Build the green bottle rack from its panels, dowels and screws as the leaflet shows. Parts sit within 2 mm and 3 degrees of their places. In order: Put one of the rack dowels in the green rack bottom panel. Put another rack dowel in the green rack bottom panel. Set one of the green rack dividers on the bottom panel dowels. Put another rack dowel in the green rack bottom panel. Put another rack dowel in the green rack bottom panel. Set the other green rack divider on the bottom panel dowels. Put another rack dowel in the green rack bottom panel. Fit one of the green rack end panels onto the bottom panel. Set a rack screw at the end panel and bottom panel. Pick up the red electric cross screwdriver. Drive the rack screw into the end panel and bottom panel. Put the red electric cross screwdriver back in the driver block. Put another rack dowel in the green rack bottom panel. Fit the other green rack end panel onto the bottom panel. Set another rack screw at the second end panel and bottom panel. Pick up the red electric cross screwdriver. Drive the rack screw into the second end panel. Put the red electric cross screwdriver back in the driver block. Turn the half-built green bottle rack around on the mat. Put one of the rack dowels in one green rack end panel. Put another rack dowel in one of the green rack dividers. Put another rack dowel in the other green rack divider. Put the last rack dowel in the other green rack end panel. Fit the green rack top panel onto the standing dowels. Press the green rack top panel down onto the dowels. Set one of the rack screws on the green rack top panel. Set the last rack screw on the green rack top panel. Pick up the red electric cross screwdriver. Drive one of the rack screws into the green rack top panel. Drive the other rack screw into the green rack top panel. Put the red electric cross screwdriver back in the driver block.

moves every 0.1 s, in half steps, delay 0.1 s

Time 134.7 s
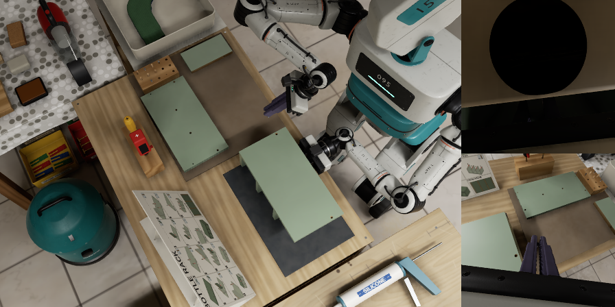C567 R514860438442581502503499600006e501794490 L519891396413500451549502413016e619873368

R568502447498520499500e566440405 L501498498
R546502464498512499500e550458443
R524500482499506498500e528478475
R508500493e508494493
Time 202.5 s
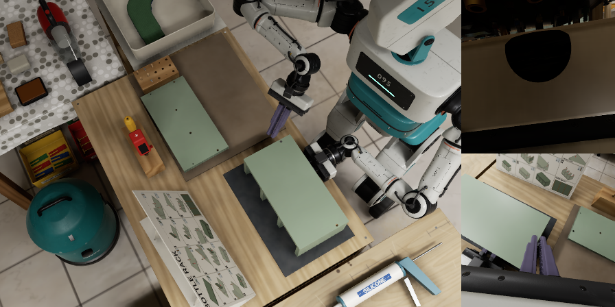C567 R517860417465582455420499560006e497808508 L523892389413500451549500413016e628875365

R584500390498456501500
R584498390498456501500
R584498390498456499500
R583498392498456499500
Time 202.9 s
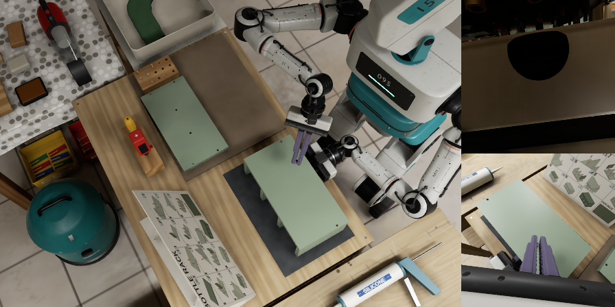C567 R536861392482582446405499531006e499808486 L523892389413500451549500413016e628875365

R581498393498456501500
R578498398498458501500
R571498410498464499500
R551498433498474499500
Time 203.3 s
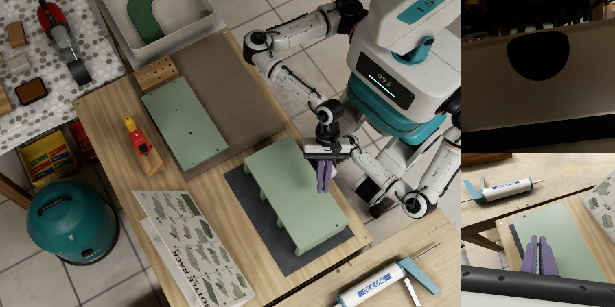C567 R554861369501582443400500498006e506809465 L523892389413500451549500413016e628875365

R531498457498482501500e520500469
R513498480
hold
hold
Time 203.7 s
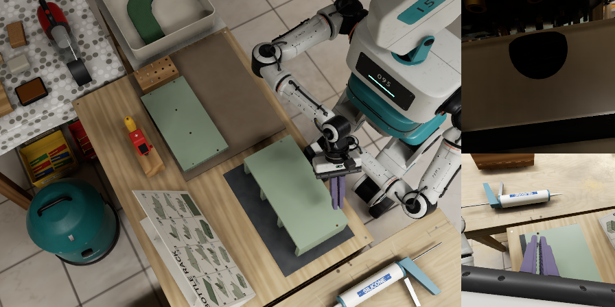C567 R563861359509582443401500484006e511810457 L523892389413500451549500413016e628875365

hold
hold
R504508478
R508516456
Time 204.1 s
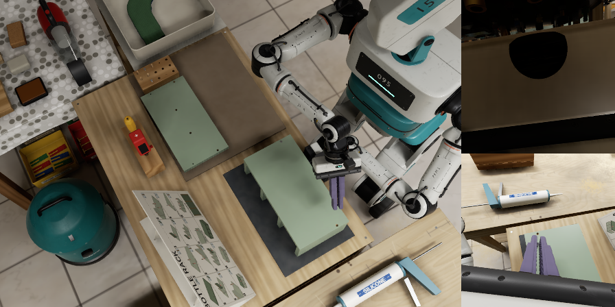C567 R562860359509582443401500484006e511810457 L523892389413500451549500413016e628875365

R509522447
R507524454
R505520474
R503516491
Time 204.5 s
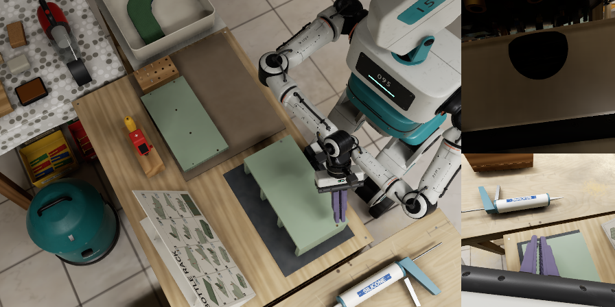C567 R564865349509582444401500484006e517813450 L523892389413500451549500413016e628875365

R500516500
R501518502
hold
R500504500
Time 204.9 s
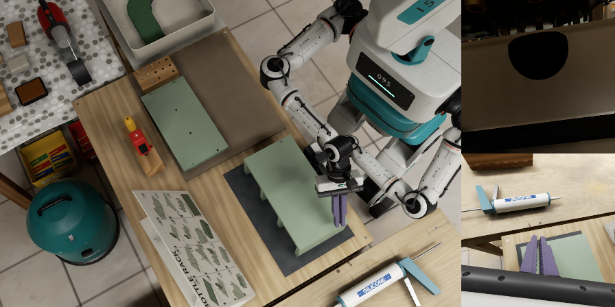C567 R564869347509582443401500484006e517815449 L523892389413500451549500413016e628875365

hold
hold
R500504500
R500512500
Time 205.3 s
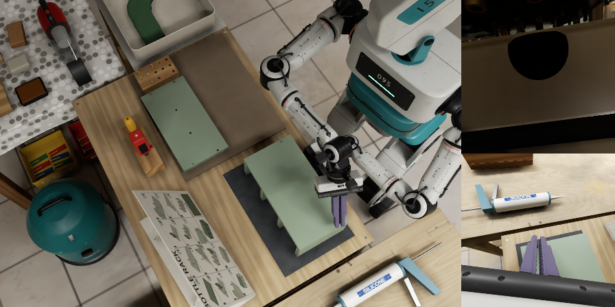C567 R564870347509582443401500484006e517815449 L523892389413500451549500413016e628875365

R500516500
R500512500
hold
R501506502
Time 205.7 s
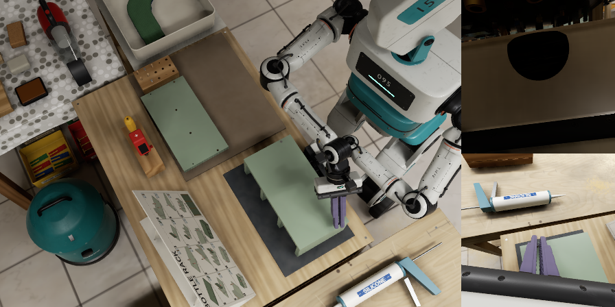C567 R564872347509581443401500484006e517817449 L523892389413500451549500413016e628875365

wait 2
R500504500
R500502500500500500516
hold
R500500500
hold
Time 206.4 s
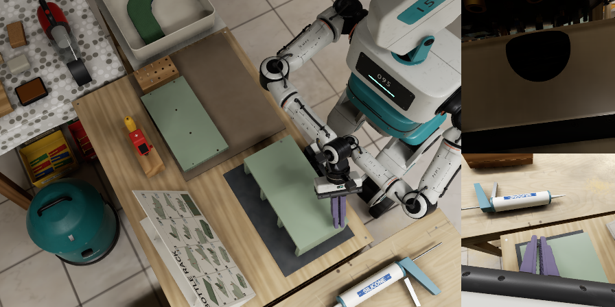C567 R564872347509581442401500484010e517817449 L523892389413500451549500413016e628875365

hold
hold
hold
hold
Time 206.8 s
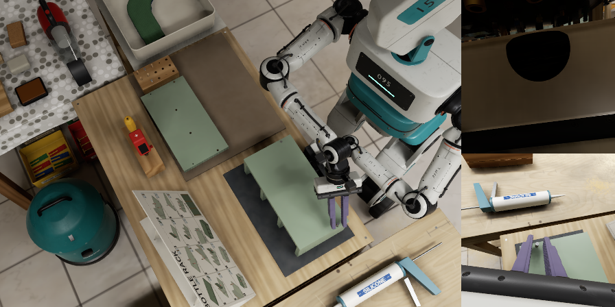C567 R564872347509581443401500484022e517817449 L523892389413500451549500413016e628875365

R501496502
R499478502
R489462505500504500500
R452468522496512501500
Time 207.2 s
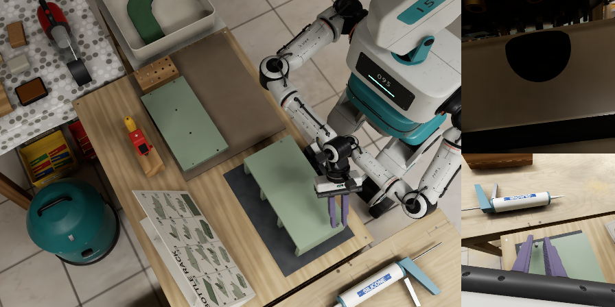C567 R563869348509581442401500485022e517816449 L523892389413500451549500413016e628875365

R413484543493520504500
R391494555491526505500e446492579
R386498559491528505505
R384498559491528505500
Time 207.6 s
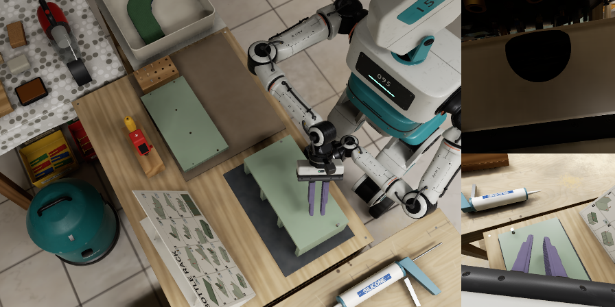C567 R544866357497578437400497501022e508813461 L523892389413500451549500413016e628875365

R384500559491528505513
R384500558491528505500
R384500559491528505515
R384498559491528505500
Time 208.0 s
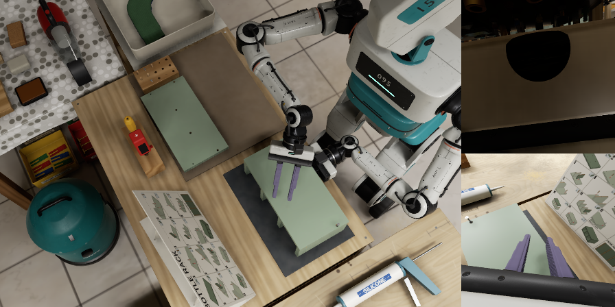C567 R518865370481573434403494522043e500815480 L523892389413500451549500413016e628875365

R382498560491528505508
R382498560493528504500
R385498561491528505508
R385498561492528507500
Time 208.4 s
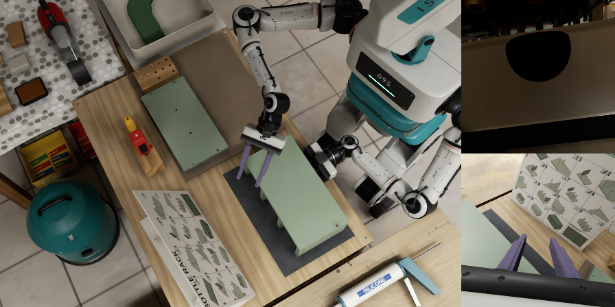C567 R492865383465567435410494543059e497818498 L523892389413500451549500413016e628875365

R383498562492528507508
R385498561491528505500
R385498563491528505500e506500548
R383496564491528505500
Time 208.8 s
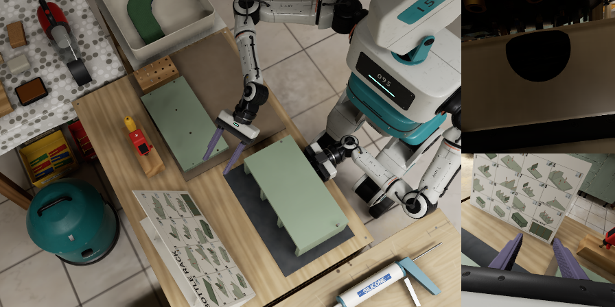C567 R466865397449561440421494561067e497820511 L523892389413500451549500413016e628875365

R383496564489528505500
R386498565491528505500
R388498565491528505500
R393496561491528505500
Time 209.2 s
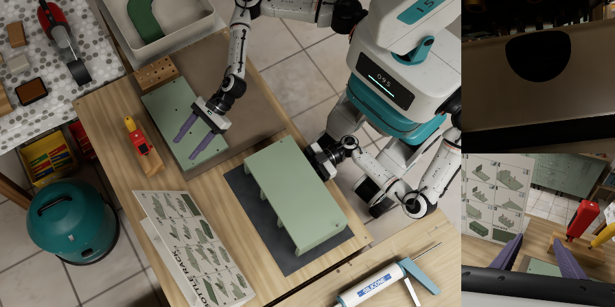C567 R441865411435556448436497577067e499821519 L523892389413500451549500413016e628875365

R402498556491526505500
R427498543493518504500
R452498529497512503500
R477496513499506502500
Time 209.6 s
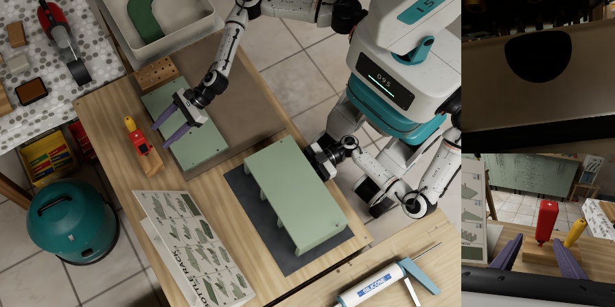C567 R421864422426551456449500586067e499823521 L523892389413500451549500413016e628875365

R494498502
hold
hold
hold
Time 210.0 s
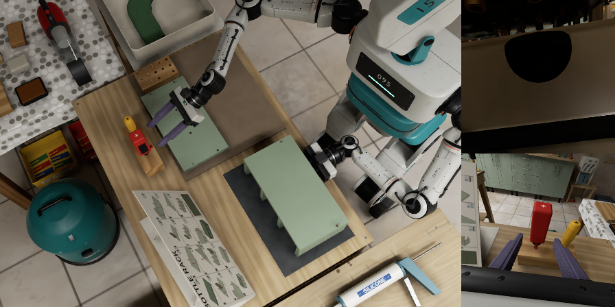C567 R419864422425550457451500587067e499823520 L523892389413500451549500413016e628875365

hold
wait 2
R490506495
R477516486
R467524481
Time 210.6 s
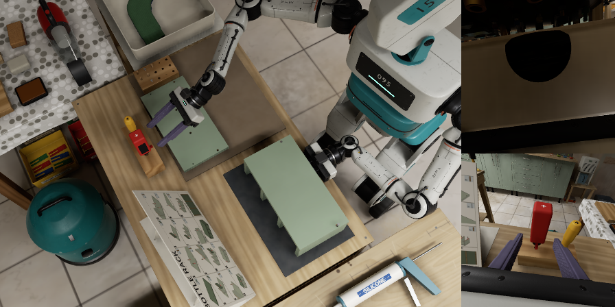C567 R419865422425550457451500587067e499823520 L523892389413500451549500413016e628875365

R463524480
R460524478
R462524478
R470520482
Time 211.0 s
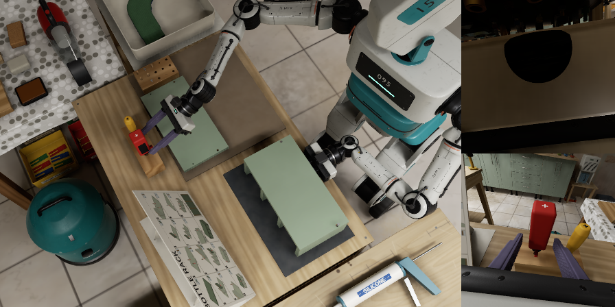C567 R410870417425550457451500587067e498826511 L523892389413500451549500413016e628875365

R478514488
R488506493
hold
hold
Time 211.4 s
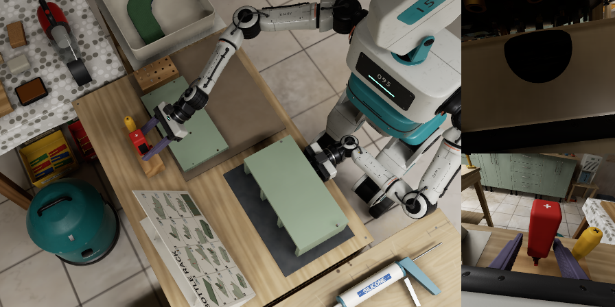C567 R405874414425550457450500587067e497827505 L523892389413500451549500413016e628875365

R501498502500500500460
R501500502500500500460
R500498500500500500460
hold
